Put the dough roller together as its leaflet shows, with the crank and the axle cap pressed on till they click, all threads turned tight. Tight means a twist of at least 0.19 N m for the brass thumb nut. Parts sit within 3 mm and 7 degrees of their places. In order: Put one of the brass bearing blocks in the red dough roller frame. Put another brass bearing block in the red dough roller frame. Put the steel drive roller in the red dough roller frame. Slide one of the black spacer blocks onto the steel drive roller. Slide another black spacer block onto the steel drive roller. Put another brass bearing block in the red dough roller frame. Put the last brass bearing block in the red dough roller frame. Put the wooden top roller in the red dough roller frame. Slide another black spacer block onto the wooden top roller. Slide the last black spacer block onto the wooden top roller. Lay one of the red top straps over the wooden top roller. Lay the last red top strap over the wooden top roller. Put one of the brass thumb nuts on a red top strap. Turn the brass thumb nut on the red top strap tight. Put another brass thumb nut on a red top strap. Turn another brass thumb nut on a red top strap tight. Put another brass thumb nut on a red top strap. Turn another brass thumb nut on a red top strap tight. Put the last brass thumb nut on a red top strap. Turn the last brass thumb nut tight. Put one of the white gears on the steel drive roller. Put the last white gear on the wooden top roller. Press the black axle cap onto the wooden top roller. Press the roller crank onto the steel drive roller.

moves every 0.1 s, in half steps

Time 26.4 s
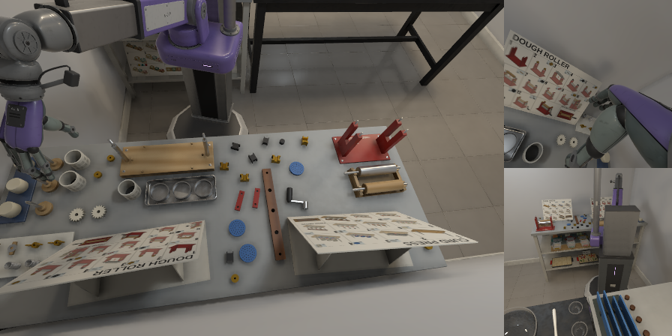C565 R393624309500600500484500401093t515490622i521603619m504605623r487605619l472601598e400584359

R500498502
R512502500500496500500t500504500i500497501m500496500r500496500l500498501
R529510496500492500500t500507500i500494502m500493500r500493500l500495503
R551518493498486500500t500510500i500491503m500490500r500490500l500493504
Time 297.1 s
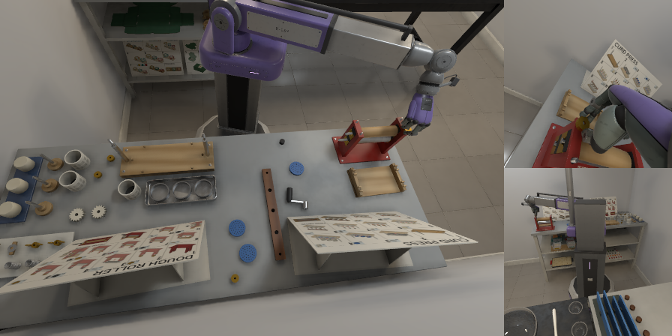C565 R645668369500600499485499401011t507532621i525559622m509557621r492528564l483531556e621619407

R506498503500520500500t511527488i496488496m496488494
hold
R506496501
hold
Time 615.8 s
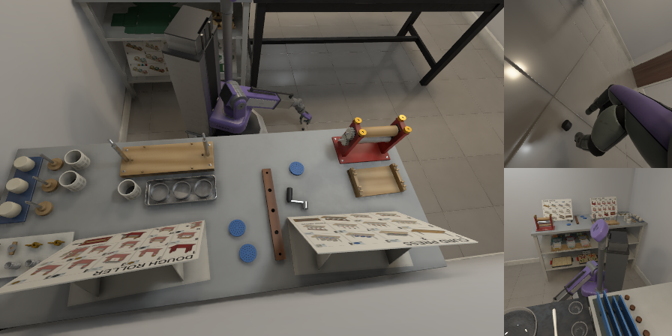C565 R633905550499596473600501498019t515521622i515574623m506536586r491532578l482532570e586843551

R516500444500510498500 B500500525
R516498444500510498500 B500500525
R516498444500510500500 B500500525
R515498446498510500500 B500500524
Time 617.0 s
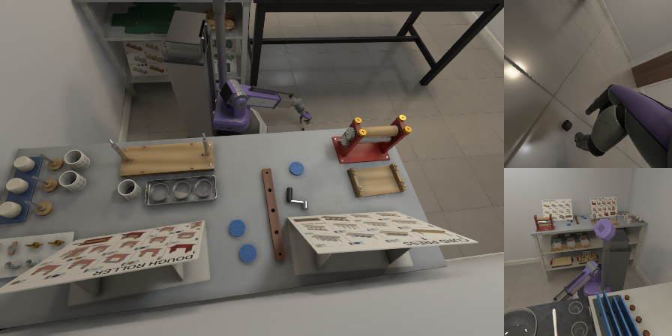C565 R633905550499596472600500498019t515521622i515574623m506536586r491532578l482532570e586843552

R511498463500506500500 B500500517
R509498467500506500500 B500500515
R508498469500506500500 B500500513
R508498473500506500500 B500500512
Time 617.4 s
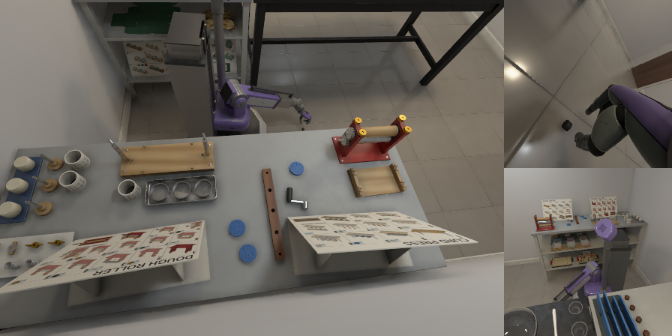C565 R633905550499596473600500499019t515521622i515574623m506536586r491532578l482532570e586843551

R507498479 B500500510
R507498481500504500500 B500500508
R504498484 B500500507
R503498490 B500500505
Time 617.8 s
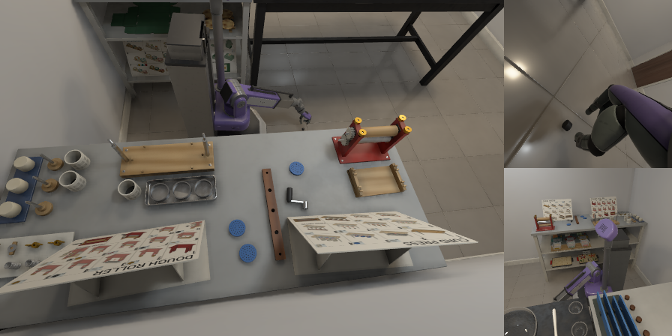C565 R633905551499596473600500498019t515521622i515574623m506536586r491532578l482532570e586843552

hold
hold
hold
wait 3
R500502502490500501500t500502500i499498500
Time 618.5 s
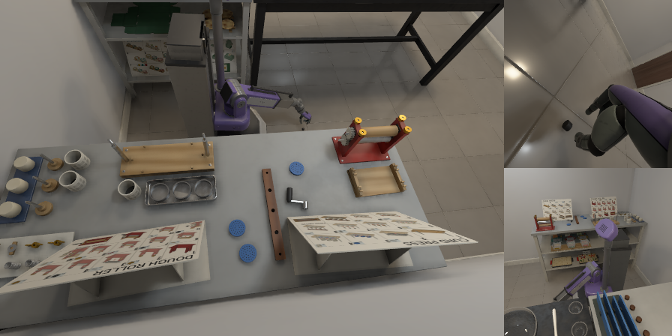C565 R633905551499596472600500499019t515521622i515574623m506536586r491532578l482532570e586843552

R499508506480500499500
R501514510472500500500i500498500
R501516510464502499500
R500518512458500500500
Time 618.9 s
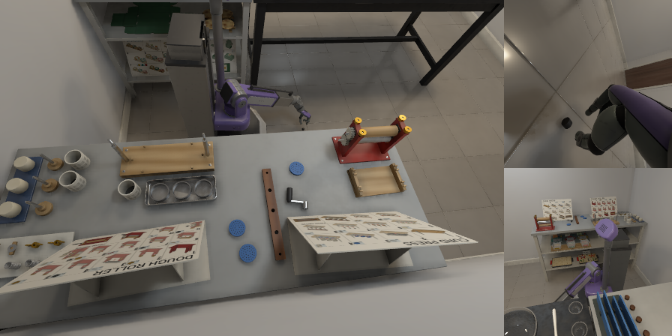C565 R633908552499587451600500498016t515523622i515572623m506536586r491532578l482532570e587848561

R500520514454500500500
R500520514458500500500
R500518512464502499500
R499514508472500500500
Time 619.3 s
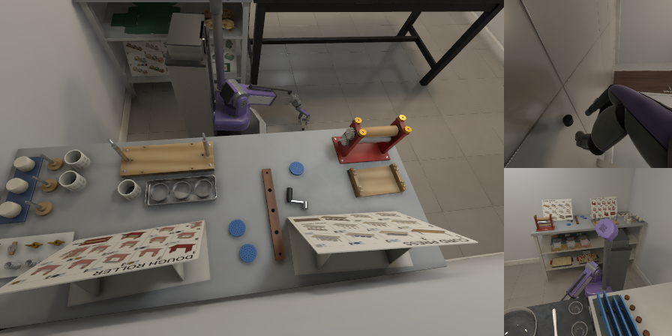C565 R633912553499570429600500498016t515523622i515572623m506536586r491532578l482532570e588859574

R499508506478500501500
R499504504488500500500
hold
hold
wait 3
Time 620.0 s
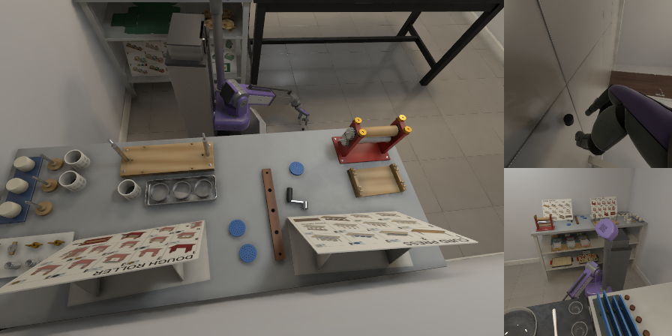C565 R633913554498564423600500498016t515523622i515572623m506536586r491532578l482532570e589863578

R500500498
hold
hold
hold
R505514497500498500500t500502500i500499500
